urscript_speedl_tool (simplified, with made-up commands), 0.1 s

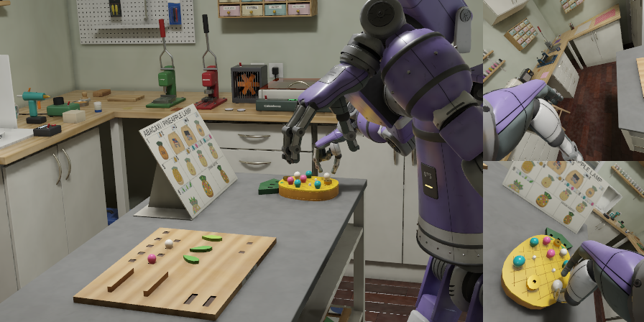R 248 637 2223, -1 100 1, -91 -1 42, 16, tips 15 25 124, 15 68 125, 7 44 65, -10 42 58. L 117 288 1125, 0 100 0, 93 0 37, 96, tips 15 12 123, 21 -106 124, 4 -106 125, -13 -107 122. Base. Camera 1569, -1 26 97, 100 4 0

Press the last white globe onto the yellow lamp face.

right: speedl(in_tool([0.161, 0.059, -0.077, 0.00, 0.00, -0.04]), a=5)
right: rq_move(204)
right: set_thumb([0.000, 0.000, 0.000])
right: set_index([0.000, 0.000, 0.000])
right: set_middle([-0.005, -0.005, 0.030])
right: set_ring([0.000, -0.005, 0.017])
left: speedl(in_tool([0.000, 0.000, 0.000, 0.00, 0.00, 0.00]), a=5)
left: rq_move(0)
left: set_thumb([0.000, 0.000, 0.000])
left: set_index([0.000, 0.000, 0.000])
left: set_middle([0.000, 0.000, 0.000])
left: set_ring([0.000, 0.000, 0.000])
set_base([0.000, 0.000, 0.00])
